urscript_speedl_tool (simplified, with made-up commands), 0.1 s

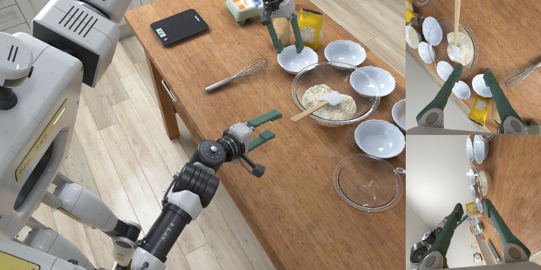R 111 866 685, 69 33 64, -24 94 -23, 55. L 199 854 988, 32 93 -20, -79 38 49, 55. Camera 1087, -7 79 61, 100 9 0

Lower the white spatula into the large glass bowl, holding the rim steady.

halt
